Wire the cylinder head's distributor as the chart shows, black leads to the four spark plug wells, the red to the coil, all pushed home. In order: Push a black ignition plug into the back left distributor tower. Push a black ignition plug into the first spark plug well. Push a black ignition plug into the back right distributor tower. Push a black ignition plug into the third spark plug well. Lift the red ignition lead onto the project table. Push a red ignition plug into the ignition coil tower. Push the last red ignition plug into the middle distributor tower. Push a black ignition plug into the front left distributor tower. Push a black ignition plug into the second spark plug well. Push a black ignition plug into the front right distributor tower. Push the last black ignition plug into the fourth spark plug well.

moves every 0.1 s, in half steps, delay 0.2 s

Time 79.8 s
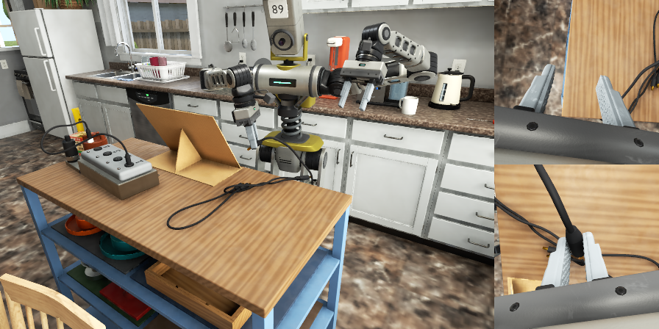C524 R506588487522597490468497405017e464549557 L573558470464583457423500564050e648540531

R494400541475570472500
R493400539474570476500
R491400539472570480500
R489400539471570485500e481432556
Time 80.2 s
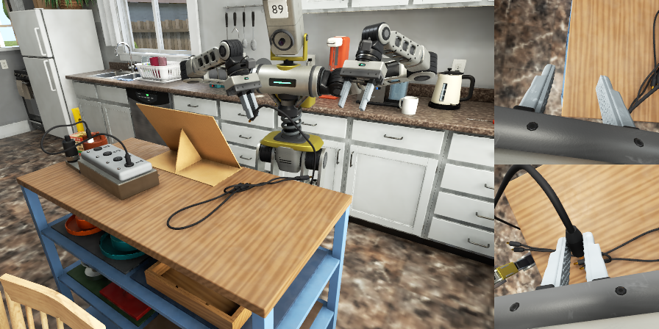C524 R505567496530587461424497435017e445542570 L573558470464583457423500564050e648540531

R487404535471564489500
R489408531473554490500
R492416521477540494500
R493424513484528497500
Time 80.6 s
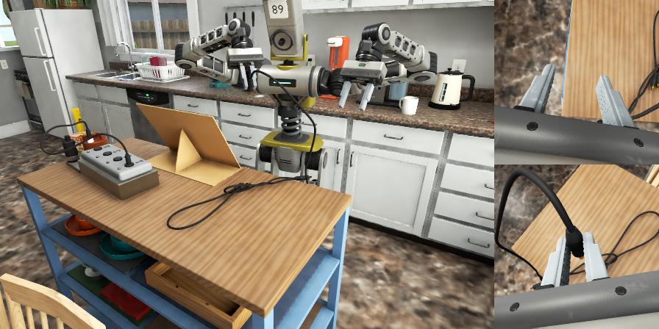C524 R503545504512573432402498480017e440528581 L573558470464583457423500564050e648540531

R496430504488516499500
R498434500490508499500
R498436498490506499500
R498434498490506501500
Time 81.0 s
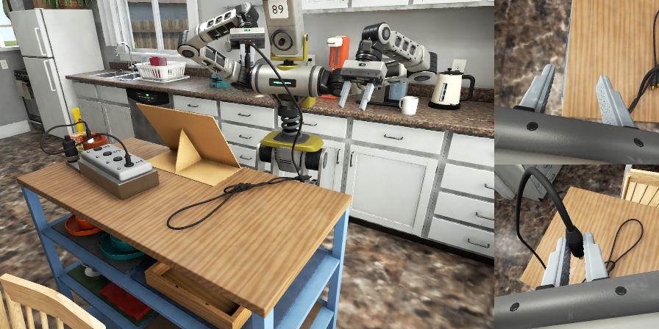C524 R501529508498563422400500502017e444519585 L573558470464583457423500564050e648540531

R500434498490504501500
R500436498492504501500
R498440498492504501500
R500446498492504501500
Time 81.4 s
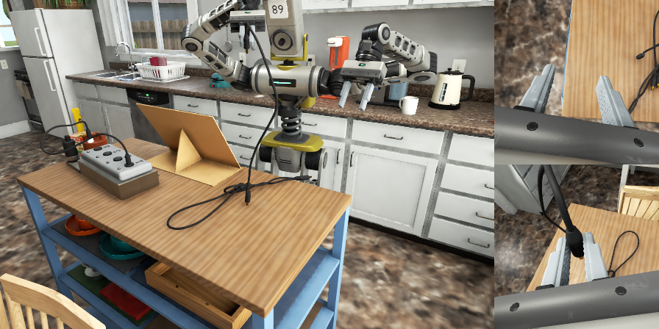C524 R501515507495557418400500506017e448514586 L573558470464583457423500564050e648540531

R500466496496504500500
R499488492500504500500
R497514488504502500500
R499534486508500499500
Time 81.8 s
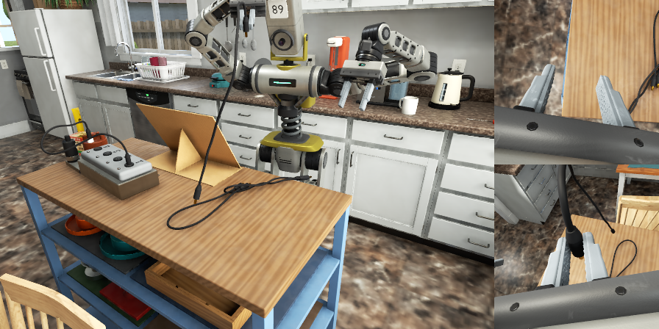C524 R501504507492554416400500509017e452510586 L573558470464583457423500564050e648540531

R499542486510500499500
R499540486510500499500
R499530490508500499500
R499518494
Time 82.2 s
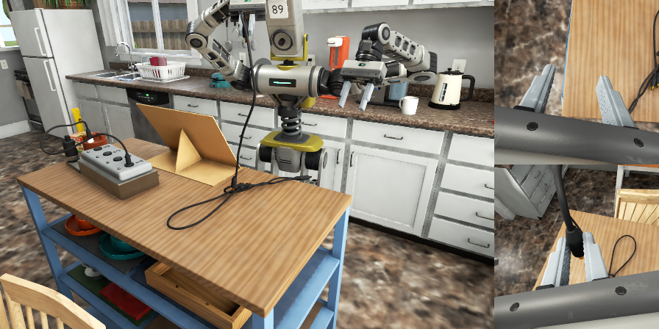C524 R500509504492558419401500510017e452512584 L573558470464583457423500564050e648540531

R500508498
hold
hold
hold
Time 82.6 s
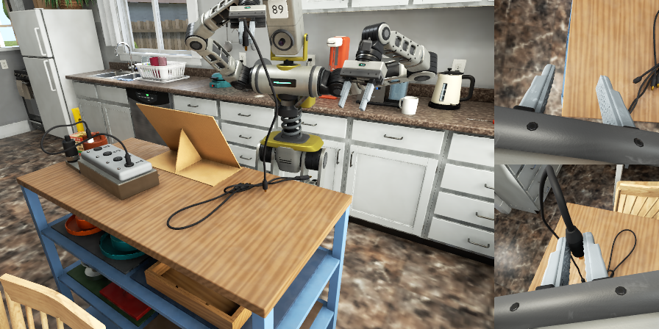C524 R500514502492561422400500510017e452513583 L573558470464583457423500564050e648540531

hold
hold
hold
hold
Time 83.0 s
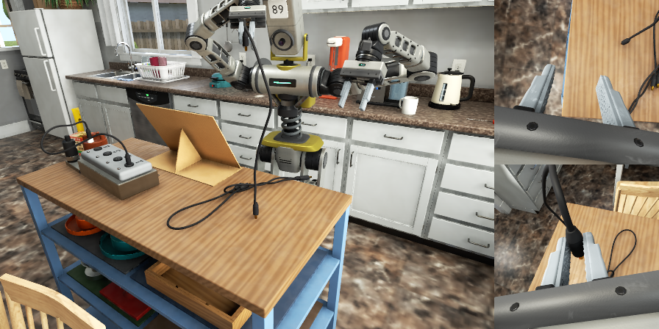C524 R500514502492561422400500510017e452513583 L573558470464583457423500564050e648540531

hold
hold
hold
hold
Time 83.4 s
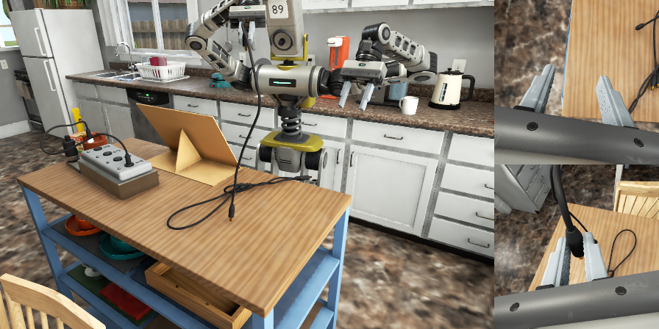C524 R500514502492561421401500510017e452513583 L573558470464583457423500564050e648540531

hold
hold
hold
hold
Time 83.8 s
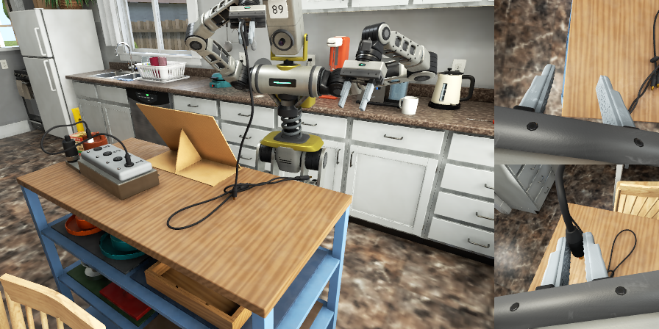C524 R500514502492561421401500510017e452513583 L573558470464583457423500564050e648540531

hold
hold
hold
hold
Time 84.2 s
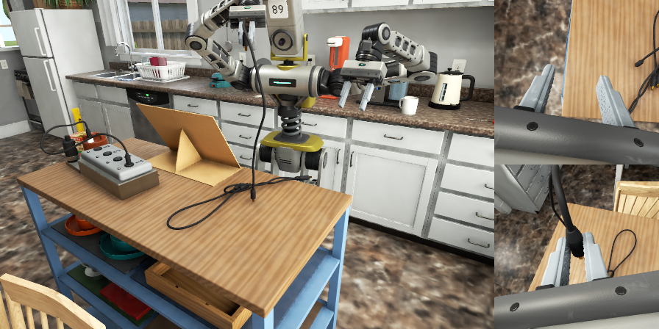C524 R500514502492561421401500510017e452513583 L573558470464583457423500564050e648540531

hold
hold
hold
hold
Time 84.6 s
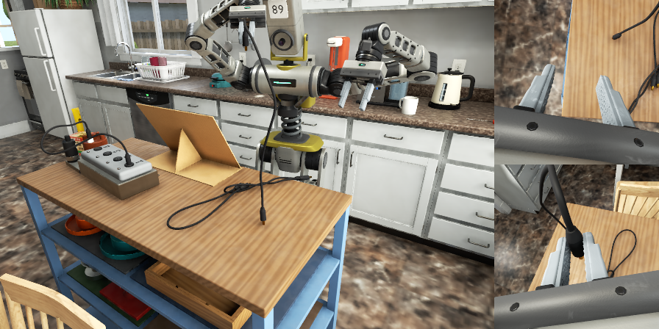C524 R500514502492561421401500510017e452513583 L573558470464583457423500564050e648540531

hold
hold
hold
hold
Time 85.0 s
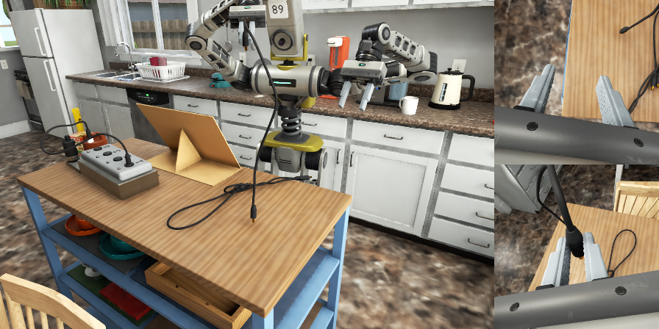C524 R500514502492561421401500510017e452513583 L573558470464583457423500564050e648540531

hold
hold
hold
hold
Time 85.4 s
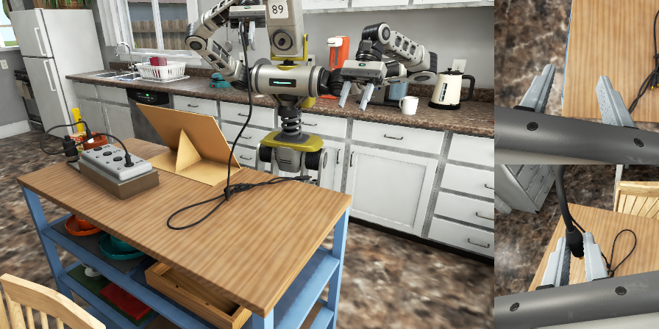C524 R500514502492561421401500510017e452513583 L573558470464583457423500564050e648540531

hold
hold
hold
hold
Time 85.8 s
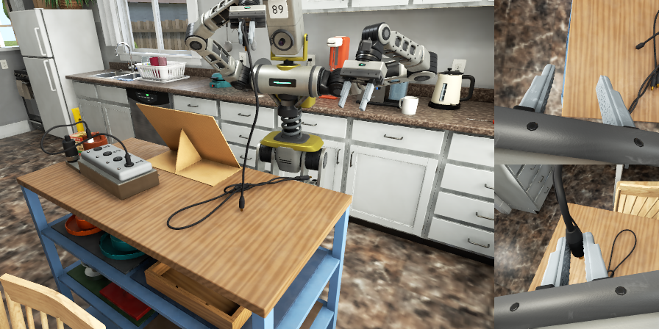C524 R500514502492561421401500510017e452513583 L573558470464583457423500564050e648540531

hold
hold
hold
hold
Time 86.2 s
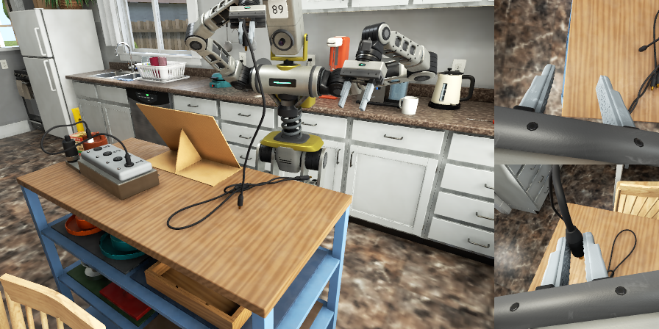C524 R500514502492561421401500510017e452513583 L573558470464583457423500564050e648540531

hold
hold
hold
hold
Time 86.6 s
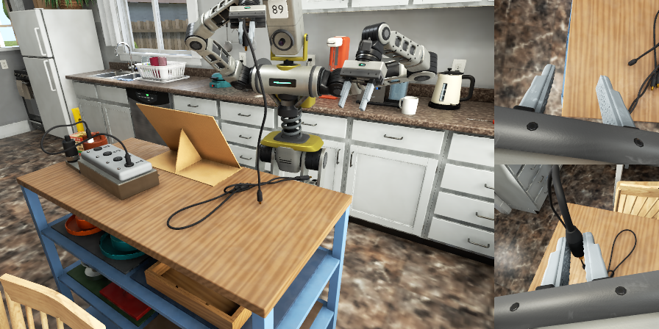C524 R500514502492561421401500510017e452513583 L573558470464583457423500564050e648540531

hold
hold
hold
hold
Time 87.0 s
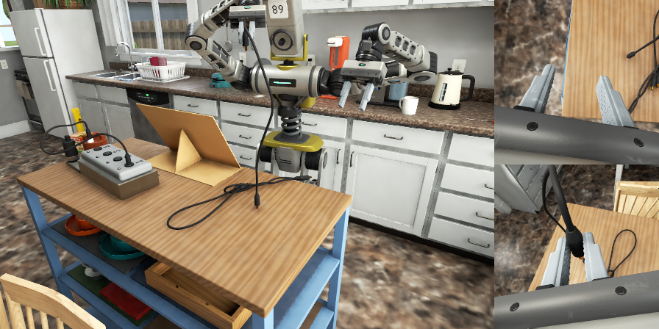C524 R500514502492561421400500510017e452513583 L573558470464583457423500564050e648540531

hold
hold
hold
hold
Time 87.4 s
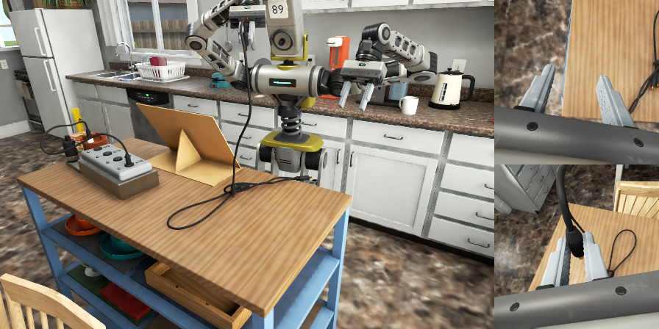C524 R500514502492561421401500510017e452513583 L573558470464583457423500564050e648540531

hold
hold
hold
hold
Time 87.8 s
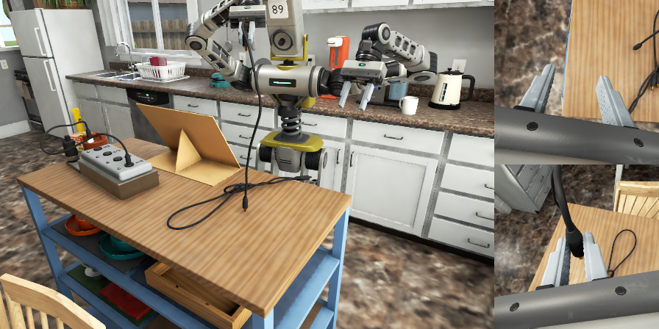C524 R500514502492561421401500510017e452513583 L573558470464583457423500564050e648540531

hold
hold
hold
hold
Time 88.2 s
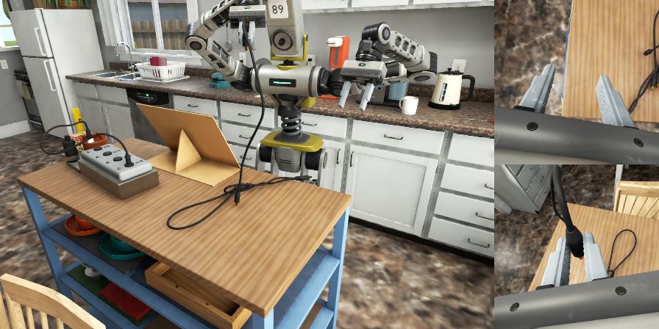C524 R500514502492561421401500510017e452513583 L573558470464583457423500564050e648540531

hold
hold
hold
hold
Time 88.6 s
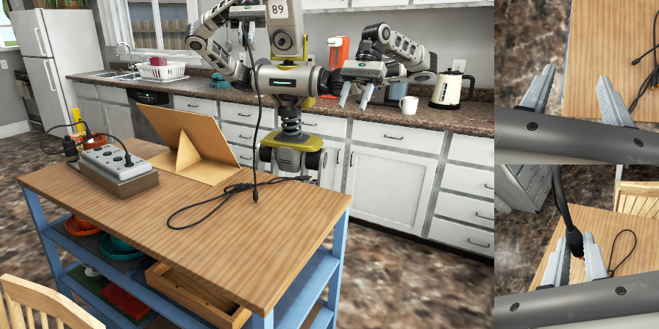C524 R500514502492561421401500510017e452513583 L573558470464583457423500564050e648540531

hold
hold
hold
hold
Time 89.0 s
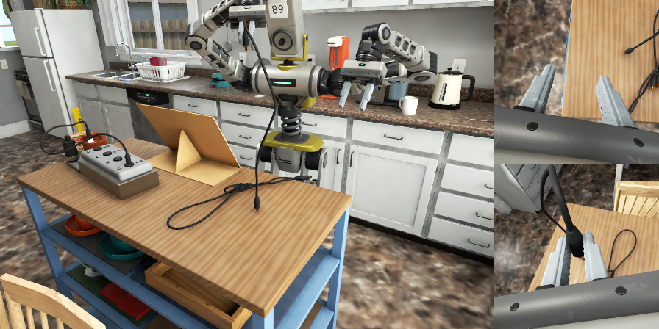C524 R500514502492561421400500510017e452513583 L573558470464583457423500564050e648540531

hold
hold
hold
hold
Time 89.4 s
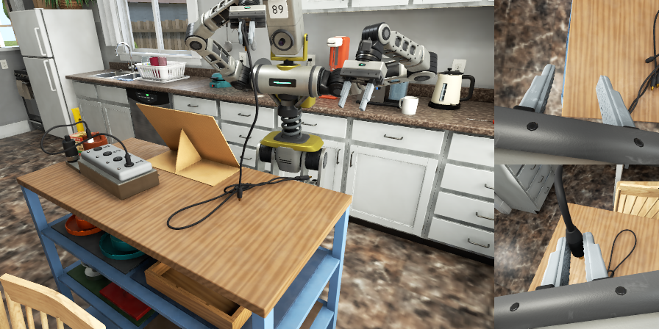C524 R500514502492561421401500510017e452513583 L573558470464583457423500564050e648540531

hold
hold
hold
hold
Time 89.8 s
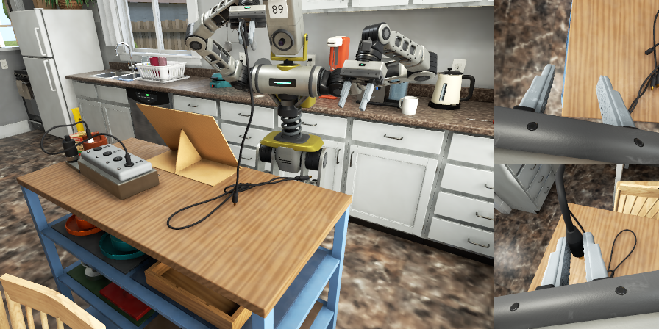C524 R500514502492561421401500510017e452513583 L573558470464583457423500564050e648540531

hold
hold
hold
hold
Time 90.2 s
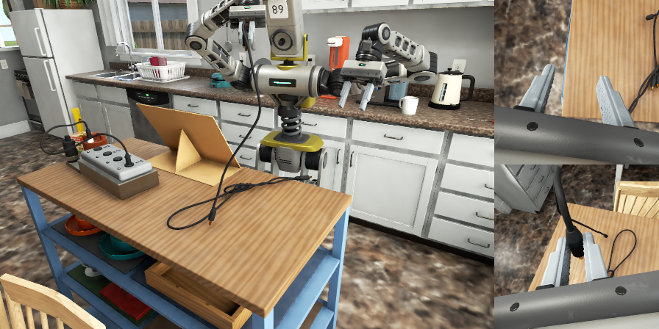C524 R500514502492561421401500510017e452513583 L573558470464583457423500564050e648540531

hold
hold
hold
hold
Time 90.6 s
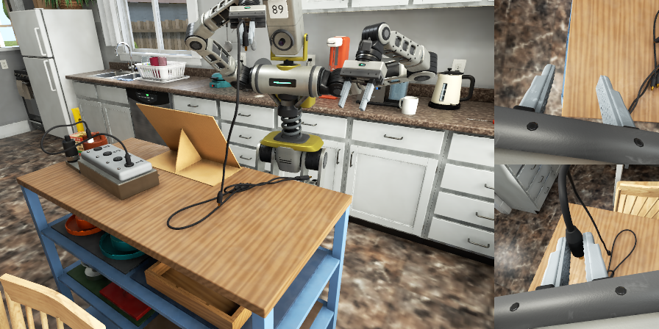C524 R500514502492561421401500510017e452513583 L573558470464583457423500564050e648540531

hold
hold
hold
hold
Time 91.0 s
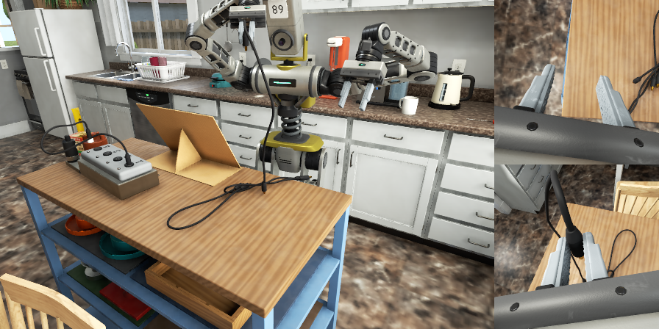C524 R500514502492561421400500510017e452513583 L573558470464583457423500564050e648540531

hold
hold
hold
hold
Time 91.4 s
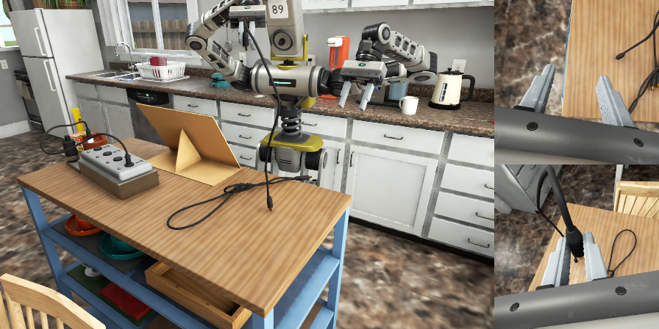C524 R500514502492561421400500510017e452513583 L573558470464583457423500564050e648540531

hold
hold
hold
hold
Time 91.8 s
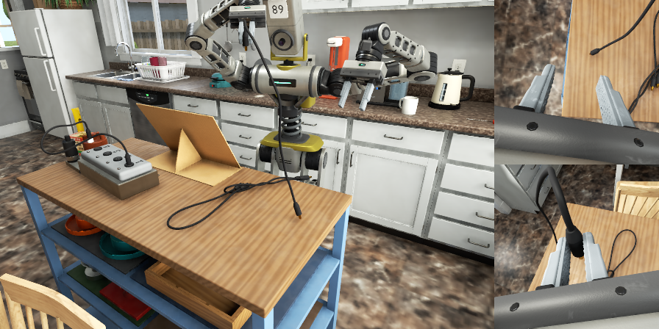C524 R500514502492561421400500510017e452513583 L573558470464583457423500564050e648540531

hold
hold
hold
hold
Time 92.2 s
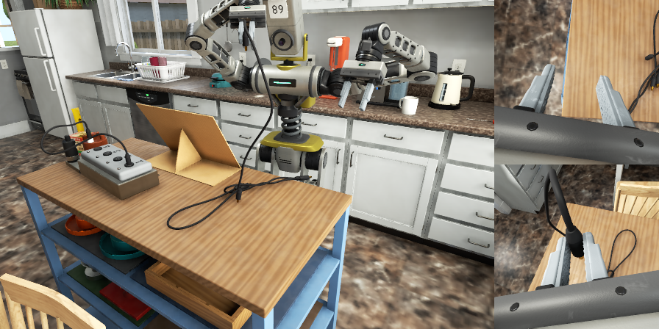C524 R500514502492561421400500510017e452513583 L573558470464583457423500564050e648540531

hold
hold
hold
hold
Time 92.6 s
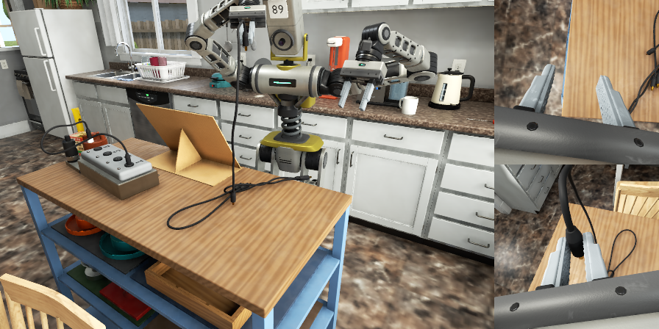C524 R500514502492561421401500510017e452513583 L573558470464583457423500564050e648540531

hold
hold
hold
hold
